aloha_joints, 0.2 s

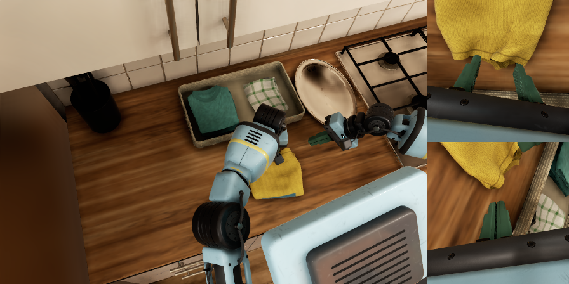R joints 141 49 -111 97 -57 48 81, 583 -163 992, 23 60 -77, 62 52 59, 0. L joints 146 -2 -125 57 -43 76 30, 597 -7 983, -3 -10 -99, 26 96 -10, 52. Torso joints 367. Base. Camera 251 278 1944, 40 -13 -91, -29 -96 1
[2.556, -0.028, -2.175, 1.003, -0.746, 1.324, 0.527, 0.47, 2.468, 0.852, -1.932, 1.700, -0.991, 0.845, 1.409, 0.00, 0.367, 0.000, 0.000, 0.000]

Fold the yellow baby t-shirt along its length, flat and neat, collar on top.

[2.551, -0.047, -2.169, 0.999, -0.787, 1.341, 0.562, 0.47, 2.452, 0.845, -1.912, 1.688, -1.016, 0.868, 1.276, 0.05, 0.368, 0.000, 0.000, 0.000]
